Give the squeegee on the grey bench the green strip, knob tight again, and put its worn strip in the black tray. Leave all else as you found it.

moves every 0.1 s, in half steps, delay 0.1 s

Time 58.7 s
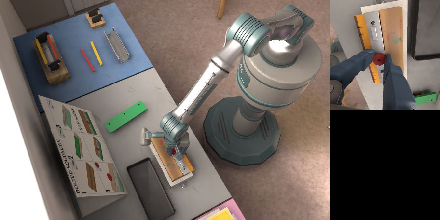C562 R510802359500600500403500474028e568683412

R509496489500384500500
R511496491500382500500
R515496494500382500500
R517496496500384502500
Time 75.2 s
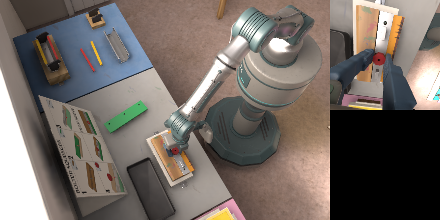C562 R516801362500600500582500557028e571677414

R489496511500384502500
R487496507500384502500
R487498505500384500500
R488498501500384500500
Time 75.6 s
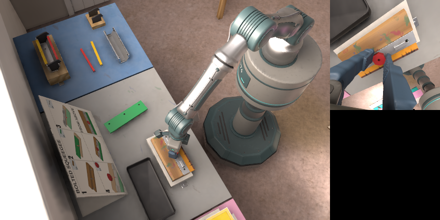C562 R514801363500600500513500599028e569678415

R488498499500390502500
R492496499500430502500
R498496500500474502500
hold
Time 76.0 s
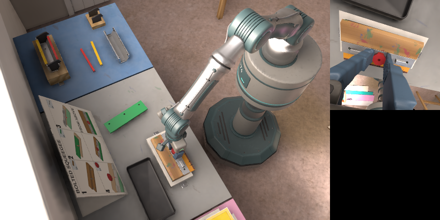C562 R511801363500600500452500588028e568680415

hold
R502492502
R502488502
R502482502
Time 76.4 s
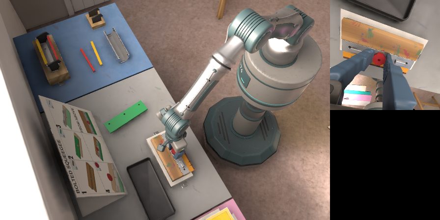C562 R511801363500600500452500588028e569679415

R502478502
R502480502
R502484502
hold
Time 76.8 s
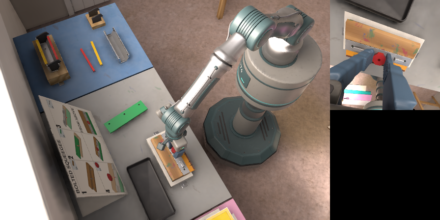C562 R511797363500600500452500588028e569677416

R502494502
hold
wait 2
R498492504500508500500
R492488503500520500500
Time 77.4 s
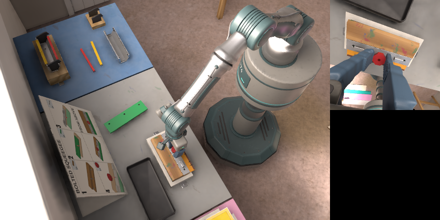C562 R511797363500600500452500588028e569677416

R479486506500540498500
R465486508500562498500
R444490512500582498500
R428498512500596500500
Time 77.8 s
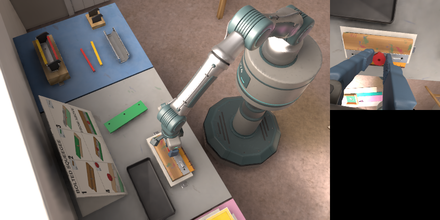C562 R505794364501600500486500599028e566680417

R414510514500604502500
R410520514500606502500
R410530514500606502500
R418540513500602502500
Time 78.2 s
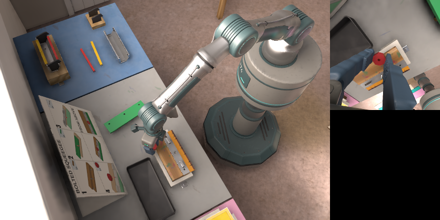C562 R487797366501600500557499582028e556695417

R434550511500586502500
R451554508500568502500
R469550506500544502500
R485540504498522502500
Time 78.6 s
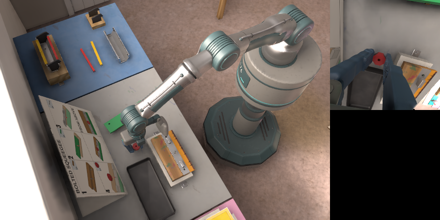C562 R474808368501600501593499537028e549714417

R496522504498508502500
R500508502
R502500502
hold
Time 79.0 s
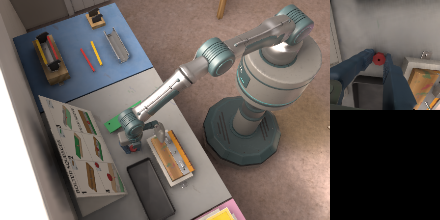C562 R472813368501600500595500531028e548717417

hold
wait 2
R504500504
hold
hold
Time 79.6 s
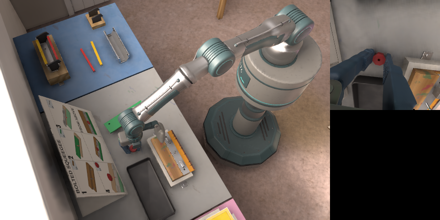C562 R472813368500600500595500532028e548717417

R504500502500500500516
hold
hold
hold
hold
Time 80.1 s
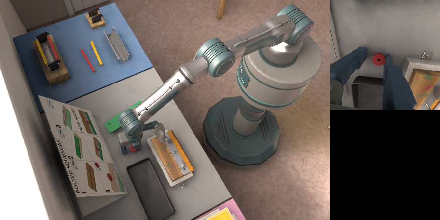C562 R473814368500600500595500532044e548717417

hold
R504496504
hold
R507494505
R511492505
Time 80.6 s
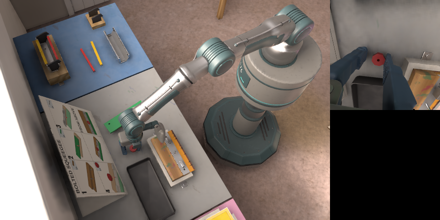C562 R473814368500600500595500532044e548716417

R510486503
R506480503500502500500
R508470503500512500500
R516456504500524500490
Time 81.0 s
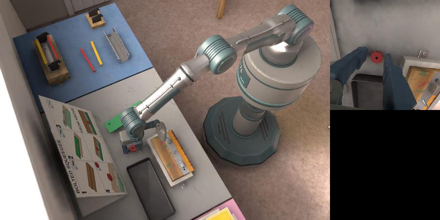C562 R474810368500600500596500528044e549712418

R534442504498546500500
R556438504498568500500
R578442505498586498500
R596452505498596496500
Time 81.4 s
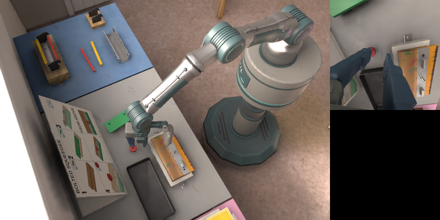C562 R484799369500600499599500484034e555693419

R604466506497602494500
R602478506499600494500
R586496504499586494500
R564510503498568496500
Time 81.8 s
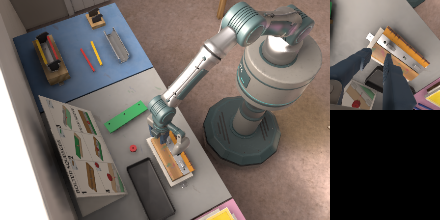C562 R504795369501600496565496424034e566677420

R540516505500544496500
R522514505500524498500
R510508501
hold
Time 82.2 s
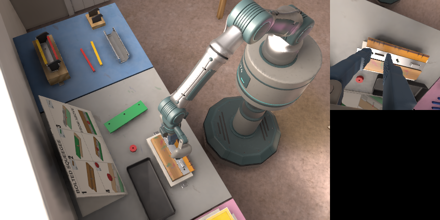C562 R510798370502600496547496412034e567675420

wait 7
R502496502
R500496502
hold
hold
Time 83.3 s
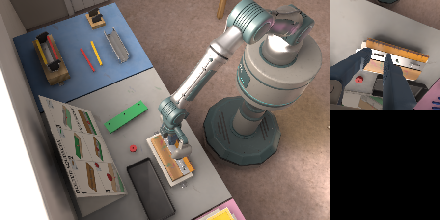C562 R510798369502600496547496412034e567675420

hold
R502500502500502500500
R502504502
R500510502
R500514502
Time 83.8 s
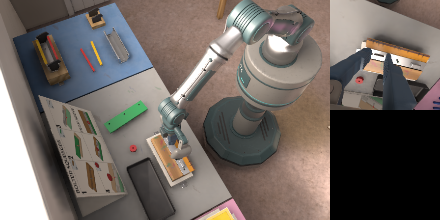C562 R510799369502600496546496412034e567676420

R500516504
R500512504
R500506504
R502502504
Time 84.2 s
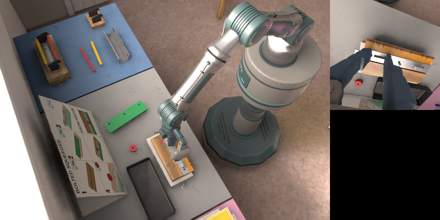C562 R509803370502600496547496412034e566678419

R502500504
hold
R502498502500500500466
hold
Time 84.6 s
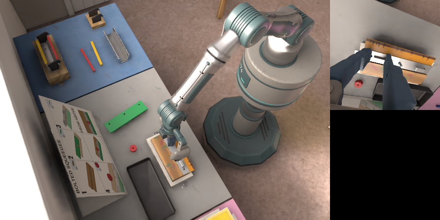C562 R509803370502600496547496412034e566678419

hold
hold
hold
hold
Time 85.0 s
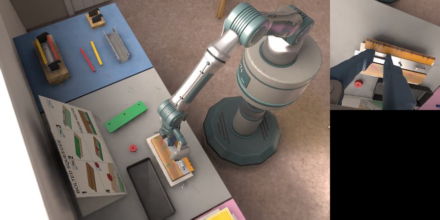C562 R509803370502600496547496412027e566678419

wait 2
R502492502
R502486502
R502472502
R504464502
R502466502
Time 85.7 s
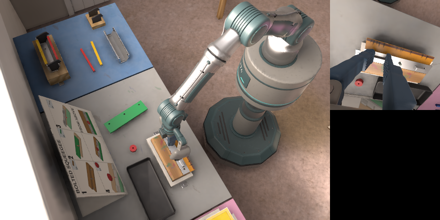C562 R509800370502600496547496412027e567676420

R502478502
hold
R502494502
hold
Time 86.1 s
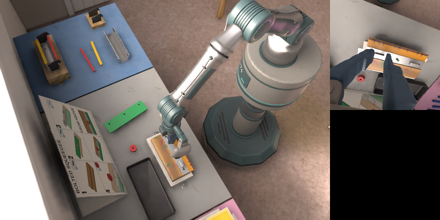C562 R509796370502600496547496412018e568675421

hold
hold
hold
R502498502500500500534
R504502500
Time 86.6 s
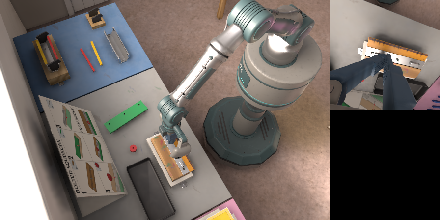C562 R509796370502600496547496412000e568675421

R504504500
R504504500
R504502500
R504502500
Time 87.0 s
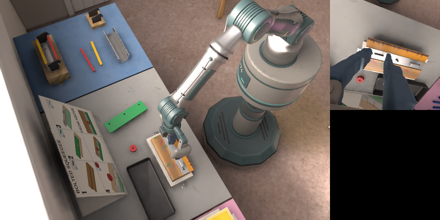C562 R510798370502600496547496412034e567675420

hold
R502500502
hold
hold
